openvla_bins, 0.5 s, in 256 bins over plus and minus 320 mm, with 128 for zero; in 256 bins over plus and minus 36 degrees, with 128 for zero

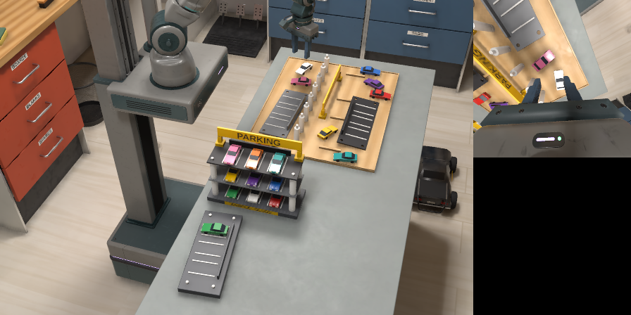R 229 -375 2027, 4 73 68, -70 -47 55, 46. Base. Camera 2041, -4 -74 -67

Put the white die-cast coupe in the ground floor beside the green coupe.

136 132 154 128 120 121 106 128 128 128
